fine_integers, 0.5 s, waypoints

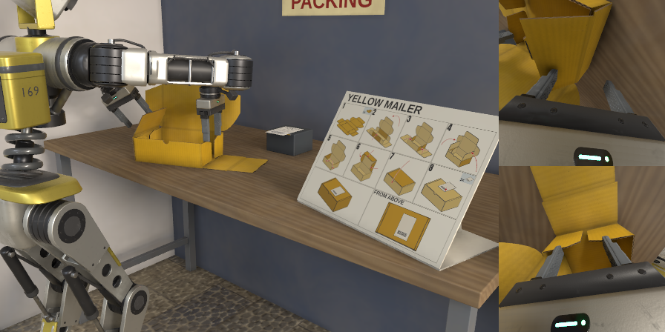R 472 -218 88, 2 0 -100, -99 -13 -2, 74. L 435 46 124, 47 -35 -81, -10 89 -44, 87. Base. Camera -802 -1037 438, 84 45 -29, 47 -88 -1
47221,-21826,8844,-23462,20644,-273,7398,43454,4582,12356,-2762,26120,-5735,8717,0,0,0

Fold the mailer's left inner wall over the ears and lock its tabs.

47067,-21908,7583,-23650,20741,43,7482,45092,-189,6821,-2574,26757,-5276,7585,-2,3,1
